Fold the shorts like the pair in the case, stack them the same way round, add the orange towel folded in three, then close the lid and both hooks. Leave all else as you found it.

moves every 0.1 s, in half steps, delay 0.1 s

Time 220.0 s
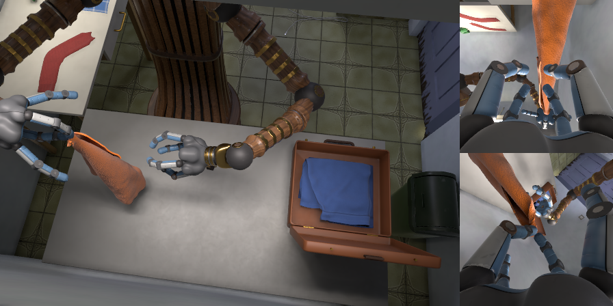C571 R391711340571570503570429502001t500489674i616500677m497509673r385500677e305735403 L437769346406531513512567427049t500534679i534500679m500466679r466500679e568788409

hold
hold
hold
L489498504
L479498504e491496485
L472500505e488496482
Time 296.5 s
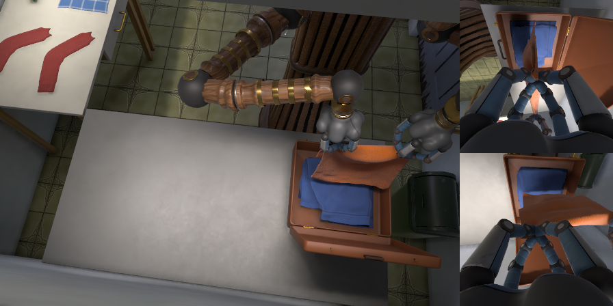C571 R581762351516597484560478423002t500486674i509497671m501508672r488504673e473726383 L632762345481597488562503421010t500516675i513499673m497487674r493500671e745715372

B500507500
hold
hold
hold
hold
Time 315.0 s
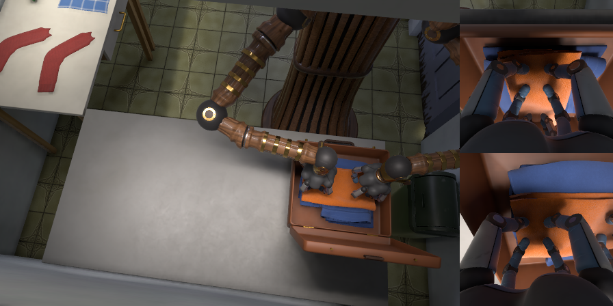C571 R581854346509600499560494420050t500465679i535500679m500535679r464500679e480780388 L629855339491600501560506420051t500536679i535500679m500466679r465500680e735765359

R502500516 L502500516r501500499
R502500512r502499499 L501500513i501499500m501499501
R502500510r501499500 L500500511
Rr501499500 Lr500499500
Lr500499500
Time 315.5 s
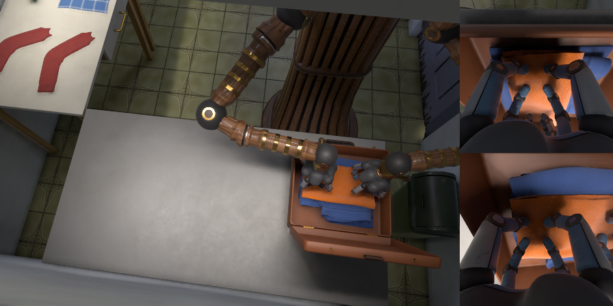C571 R582855349509600499560494420050t500465679i535500679m500535679r465500679e479780388 L629855342491600501560506420050t500535679i535500679m500465679r466501679e736766360

Lm501499500
Rm500499499 Li502499501
hold
R499498502t500496500i504500500m500503499r498500500 Lt500497500i499499501m500502500r503500500
R499494502t500493500i507500501m500506500r495500500 L499494502t500495500i492500500m500505500r505500500
R499488502t500493501i507500501r494500501 L499488502t500495500i495500500
R498484504t500495501i503500501m500503501r495500501 L500482500t500495500i494500500m500505500r505500500
R497482503499500497500t500499500i500500499e493488501 L500480500497500501500t500495500i495500500m500505500r505500500
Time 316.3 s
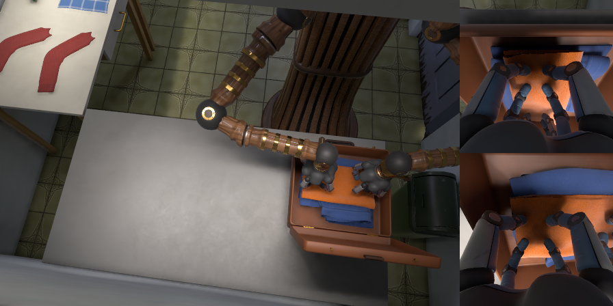C571 R582853349509600499560494420062t500458679i541500679m500540678r460500679e479780388 L629853342491600501560506420040t500529679i529500679m500470679r470500679e736764360

R497480503t500502500i499500500r500500499 L499478497t500499499i498500499m500501499r501500499
R497478503 L497478497497500501500t500491496i486500494m500513494r513500494
R497478503r501500500 L498484495496500500500t500498500i498500500m500502500r502500500
R496478505499500497500 L496490489494500499500t500497499i495500498m500505498r505500498
R496480505 L487496479489500500500t500492496i488500494m500512494r511500494
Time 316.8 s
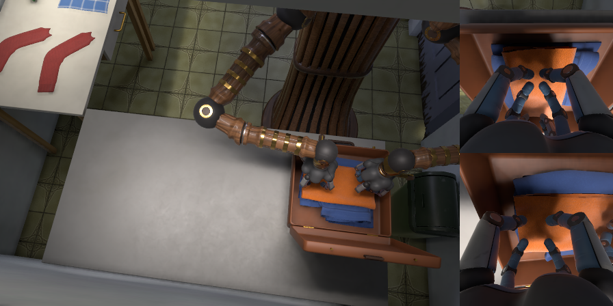C571 R581848349510599498560493420060t500460679i540500679m500540679r460500679e477777388 L629848341491600498560504420026t500523678i521500677m500478677r478500677e737762360

R495482507497500497500 L477498466486500498500t500502501i504500502m500498502r497500502
R494484508498500495500 L468500452484498497500e460496472
R493484510498500495500 L460500441482498497500e453494467
R493484512497500497500 L455502437481500498500e451496468
R494484515497500497500 L457502438481500498500i501500500
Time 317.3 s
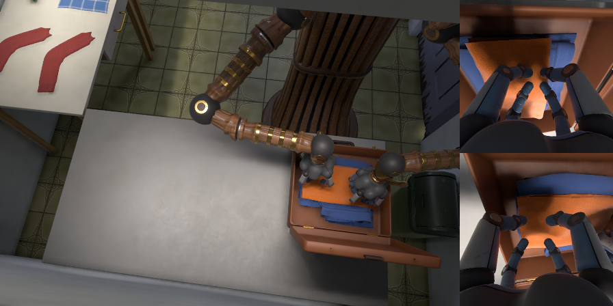C571 R580843351514599496559489420060t500460679i540500679m500540679r460500679e474776392 L621848328493599484561492421029t500525678i524500679m500476679r476500679e729761354

R496484515497500497500 L462502447481500498500m500499500
R496486515497500497500 L469502456483498499500
R493488517497500497500 L477508468487498499500
R493490517499500497500 L483516478492500499500
R496494515499500497500 L487522484494500499500
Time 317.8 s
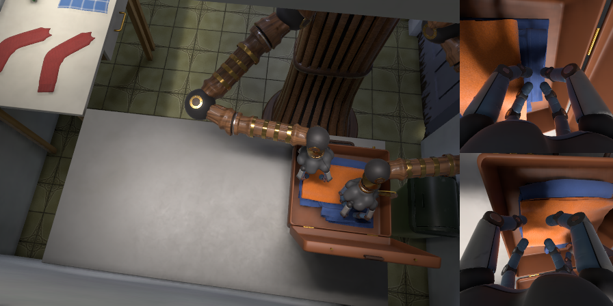C571 R578839355517598493559485421060t500460679i540500679m500540679r460500679e470776396 L612850314495596472561481423030t500525679i524500679m500475679r475500679e718762348

R496496514499500497500 L492526488494500499500
R496496515499500497500 L495528491494500499500
R496496514499500497500 L493526495
R497498512499500497500 L494522498496500500500
R498498510 L498518499
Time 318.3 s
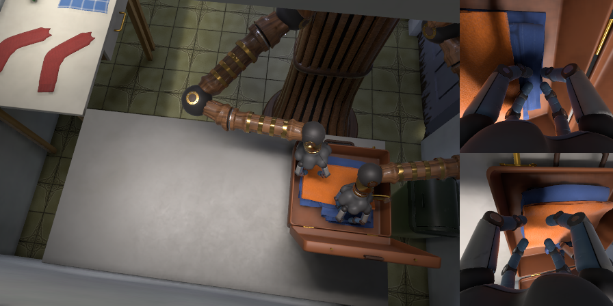C571 R577839358520598492558482421060t500460679i540500679m500540679r460500679e467777401 L610857311495595468561477424030t500525679i524500679m500476679r475500679e714766348

L500512500
hold
R500502500500500500500 Li502498502m501497502
R500500500 Li503497502
Lm501496503
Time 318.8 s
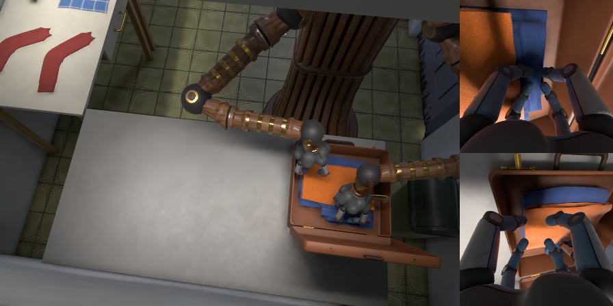C571 R576839359520598492558482421060t500460679i540500679m500540679r460500679e466778402 L610858311495594467561477424028t500525679i523502678m500478677r475500679e713767348

Lm501495503
R502498501 Li504496503m501495503
R503498499
Li505496503m501494504
Li505496503
Li506496503m501494504
Lm501493503
Li506495503m501493503
Lm501492503
Li507495503m501492504
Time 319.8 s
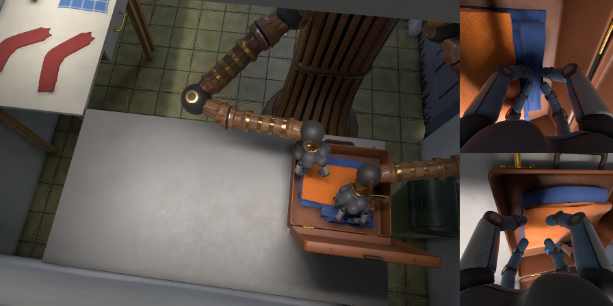C571 R577838359520598492558482421060t500460679i540500679m500540679r460500679e466778402 L610858311495594467561477424029t500525679i523500678m500477678r475500679e713767348

hold
Lm501492504
Li508495503
Lm501491504
L501506503
L502502505i508495503
L502502505i508496503
Lt500499500i504498502m500496502r501500500
L500502504t500496500i497501500m500503500r504500500
L501502503t500496500i496501500m500504500
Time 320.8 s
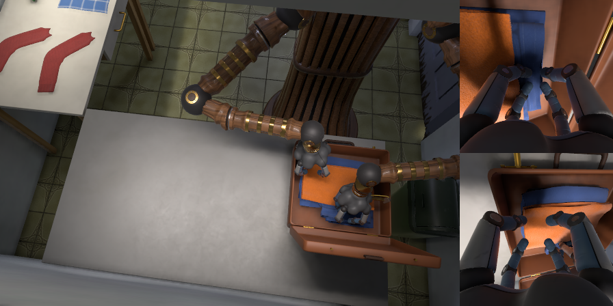C571 R577838358520598492558482421060t500460679i540500679m500540679r460500679e466778402 L610858311495594467561476424030t500525679i525498679m500476679r475500679e713767348

L501502498497500501500t500496498i493501497m500507497r507500497
L500500496t500499500i499500500m500501500r501500500
L501500494497500501500t500498499i497500498m500504498r504500498
L501498494t500494497i491500495m500510495r509500495
L501498494496500500500t500490495i485500492m500515492r515500492
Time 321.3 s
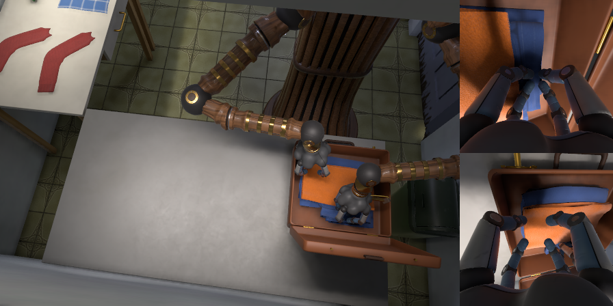C571 R577838358520598492558482421060t500460679i540500679m500540679r460500679e466777402 L609858309495594465561476425018t500519677i519500677m500482677r482500677e713767348

L499498493t500493497i489500495m500510495r510500495
L499498493496500500500t500507504i509500505m500491505r491499505
L499498491t500507504i509500505r491499505
L501498494497500501500
L499500491497500501500i503500502
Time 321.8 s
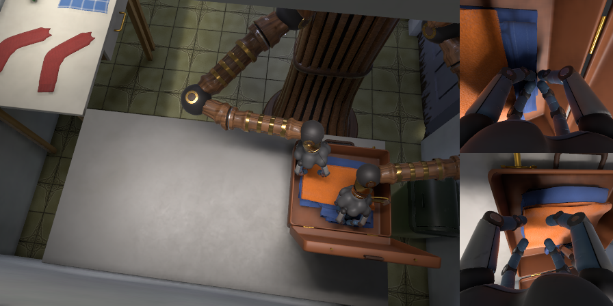C571 R577838359520598492558482421060t500460679i540500679m500540679r460500679e466777402 L609858307495593463561473425018t500520678i518500677m500482678r482500678e713767348

L499502491496500500500m500498501
L499502491m500498501
L501500494497500501500i501500501
L501500494497500501500m500498501
hold
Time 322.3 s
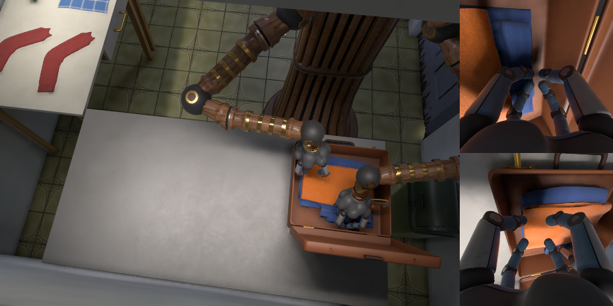C571 R577838359520598492558482421060t500460679i540500679m500540679r460500679e466777402 L609858304494592461561472426020t500520679i520500679m500481679r480500678e713767348

L501500498i501500501m500498501
L501500498
hold
L500500500498500499500
hold
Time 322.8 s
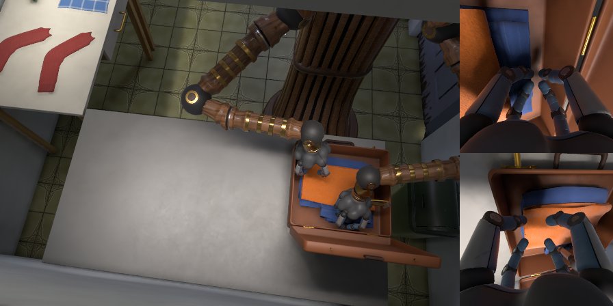C571 R577838359520598492558482421060t500460679i540500679m500540679r460500679e466777402 L609858304494591460561471426021t500520679i520500679m500480679r480500678e712767347

Rt500499500i501500500m500501500r499500500 Lt500502500i503501500m499497500r498500500
Rt500496500i504500500m500504500r496500500 L502494501t500507500i510501500m499490500r492500500
L501488503502500501500t500512500i517501499m499483500r487500500
R501500503 L501482503504500502500t500516500i524500499m499476500r483500501
R501500503502500501500 L502478505504500502500t500516500i518500500m500480500r483500501
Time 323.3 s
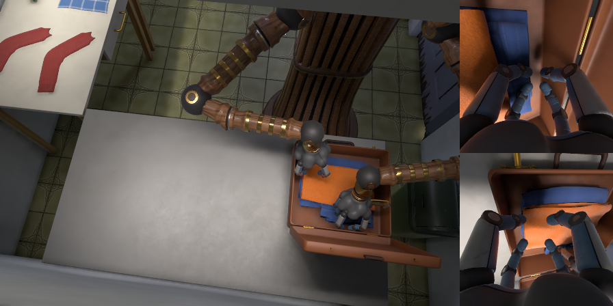C571 R577838358520598492558482421066t500457679i543500679m500543679r457500679e466777402 L609856303494591460561471426036t500527679i528500678m500472678r474500678e713767347

L504476506504500500500i509500501m500490500r485501501
R502500501502500501500 L506474507506498501500m501499501r486502501
R504502502504500500500 L507472509508498501500r488503501
L510474513508500501500r490504501
R504502502502498501500 L513478521513500501500m500501500r495502501
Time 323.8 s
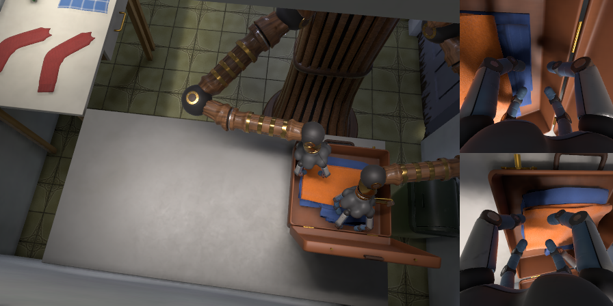C571 R577839359520598495558484420068t500456679i544500679m500544679r456500679e467778401 L610850306494594466561477425068t500543679i544500679m500456679r453500679e716763348

R506502502504498502500 L519480532516500503500r503500500
R506502502504500500500e509496489 L530482546518500503500r505499500
R506504501504500500500e507496490 L538484560518502503500
R506504501 L543486568521502502500
R508504501502500501500 L545488574521502502500e547494527
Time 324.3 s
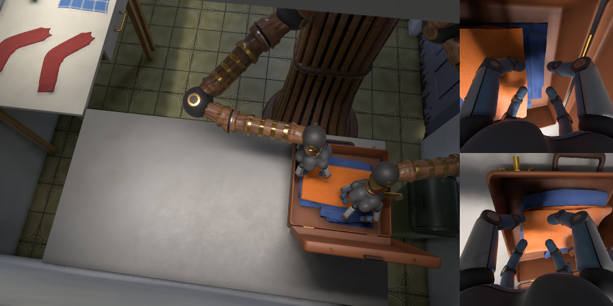C571 R578840359520598499559487420068t500456679i544500679m500544679r456500679e468777399 L617845318491598480561490422068t500543679i544500679m500456679r455500679e726761353

R508506501504500502500 L539490571521502502500e545494526
R508506501506500502500 L531494565521500502500
R508508501506500502500 L522498555519500502500
R509508499504500502500 L516502548514502502500
R511510500504500502500 L513504545513502501500
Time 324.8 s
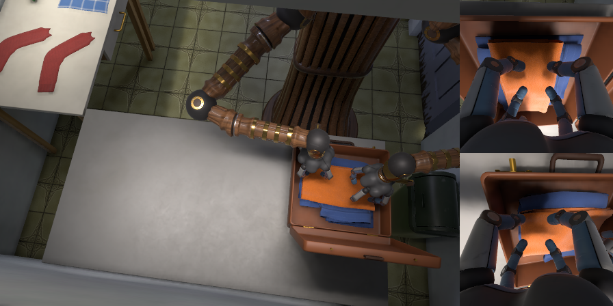C571 R580842359518598503559491420068t500456679i544500679m500544679r456500679e471778395 L626844336488599497560505420068t500543679i544500679m500456679r456500679e736762359

R513510501504498502500 L511504540513500501500
R513510501504498502500 L509504534511500500500
R511510500504500502500 L506506531511500500500
R511510500503500503500 L504508526509502499500
R511508500 L504508521507502499500
